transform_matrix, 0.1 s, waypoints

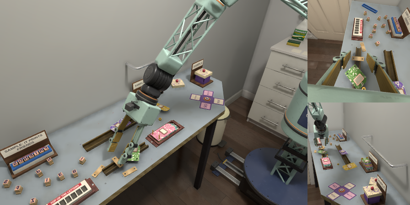R 967 -490 72, 60 -4 -80, -7 -100 -1, 68. Camera 1249 4 726, -56 -58 -59, -72 69 1
matrix: 0.797 -0.072 0.600 0.967 -0.061 -0.997 -0.038 -0.490 0.602 -0.006 -0.799 0.072; gripper: 0.068

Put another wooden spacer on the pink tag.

matrix: 0.772 -0.028 0.636 0.973 -0.024 -1.000 -0.016 -0.489 0.636 -0.003 -0.772 0.066
